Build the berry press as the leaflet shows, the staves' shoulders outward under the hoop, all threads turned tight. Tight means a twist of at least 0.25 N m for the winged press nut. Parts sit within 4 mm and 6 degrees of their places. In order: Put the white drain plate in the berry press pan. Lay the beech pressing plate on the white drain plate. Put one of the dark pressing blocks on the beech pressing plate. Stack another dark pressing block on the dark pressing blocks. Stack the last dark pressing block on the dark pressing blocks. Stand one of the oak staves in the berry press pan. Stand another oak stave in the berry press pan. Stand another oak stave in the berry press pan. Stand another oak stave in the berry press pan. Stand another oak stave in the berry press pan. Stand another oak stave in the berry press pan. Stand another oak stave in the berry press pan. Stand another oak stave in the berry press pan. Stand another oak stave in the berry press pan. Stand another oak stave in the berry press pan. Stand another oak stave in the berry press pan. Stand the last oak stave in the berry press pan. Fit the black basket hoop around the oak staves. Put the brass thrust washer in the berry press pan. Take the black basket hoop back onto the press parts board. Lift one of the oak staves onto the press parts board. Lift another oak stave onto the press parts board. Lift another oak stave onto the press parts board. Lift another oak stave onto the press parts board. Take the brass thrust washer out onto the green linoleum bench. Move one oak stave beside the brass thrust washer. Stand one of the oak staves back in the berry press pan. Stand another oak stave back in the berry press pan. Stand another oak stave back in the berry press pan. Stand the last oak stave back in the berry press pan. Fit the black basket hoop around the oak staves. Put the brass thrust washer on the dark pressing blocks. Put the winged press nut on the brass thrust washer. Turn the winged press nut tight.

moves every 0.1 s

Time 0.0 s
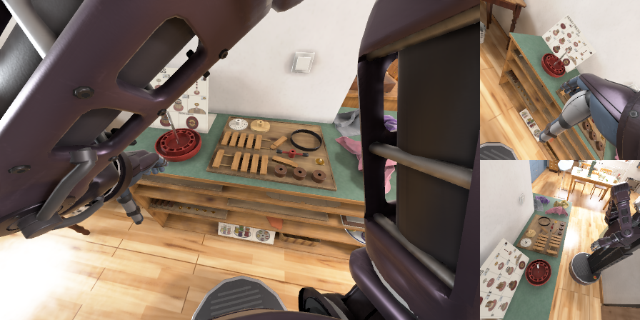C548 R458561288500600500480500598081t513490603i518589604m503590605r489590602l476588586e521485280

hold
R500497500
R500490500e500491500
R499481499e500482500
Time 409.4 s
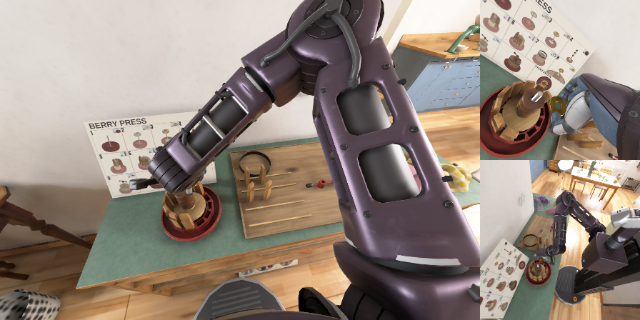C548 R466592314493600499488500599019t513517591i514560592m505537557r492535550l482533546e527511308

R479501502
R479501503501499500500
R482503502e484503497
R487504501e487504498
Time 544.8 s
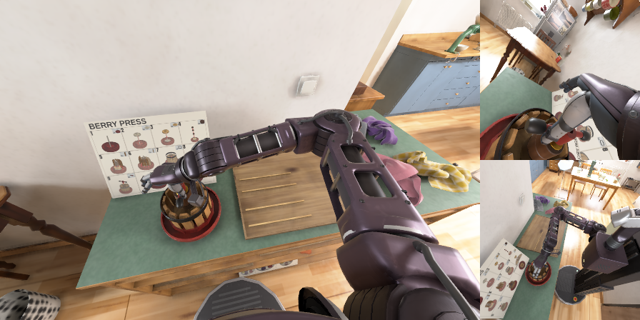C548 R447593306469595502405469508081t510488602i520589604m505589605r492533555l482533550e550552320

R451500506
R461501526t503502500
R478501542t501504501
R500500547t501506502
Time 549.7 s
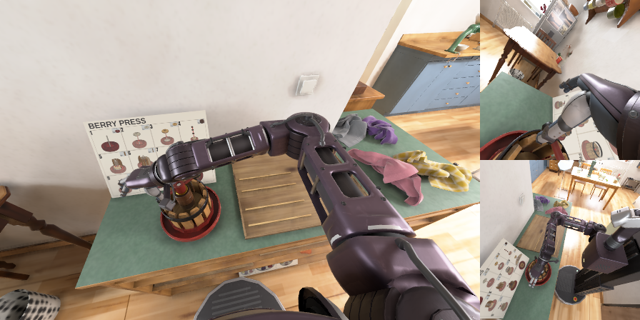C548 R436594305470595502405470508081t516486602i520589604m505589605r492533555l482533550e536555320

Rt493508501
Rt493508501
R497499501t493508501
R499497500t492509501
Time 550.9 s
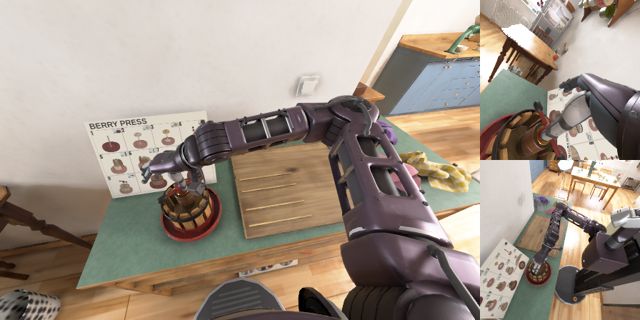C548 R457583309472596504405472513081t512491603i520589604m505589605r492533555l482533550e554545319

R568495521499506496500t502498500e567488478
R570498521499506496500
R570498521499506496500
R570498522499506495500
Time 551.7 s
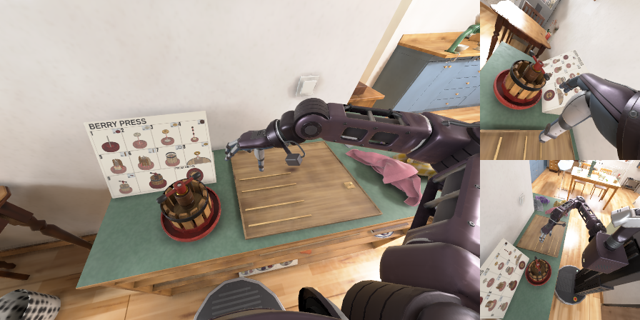C548 R506581325482598505406482529081t513490603i520589604m505589605r492533555l482533550e596544295

R523500507500502498500
R510500503500501499500
hold
hold
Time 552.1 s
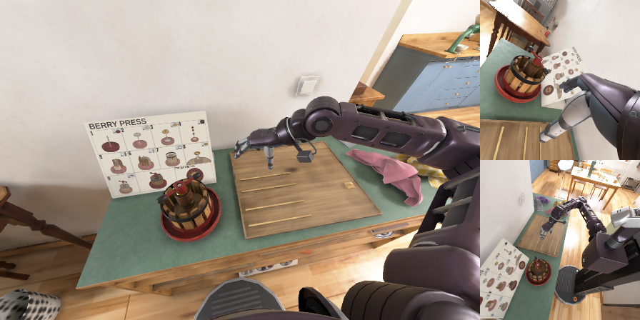C548 R510581327483598505406482530081t513490603i520589604m505589605r492533555l482533550e600545291

hold
hold
hold
hold
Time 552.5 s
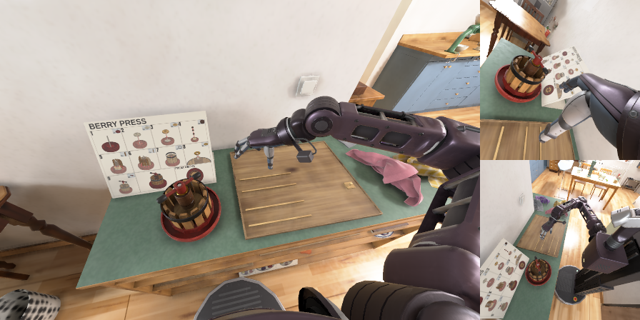C548 R510581327483598505406483530081t513490603i520589604m505589605r492533555l482533550e600545292

hold
hold
hold
hold
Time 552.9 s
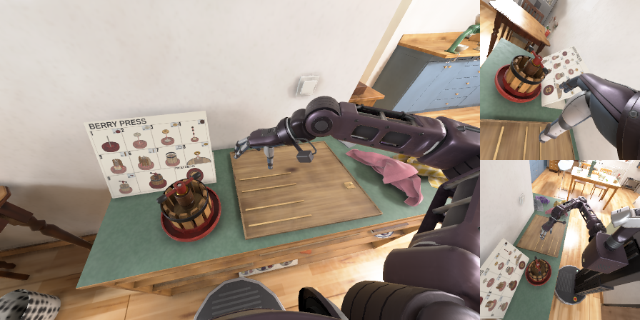C548 R510581327483598505406483530081t513490603i520589604m505589605r492533555l482533550e600545292

done
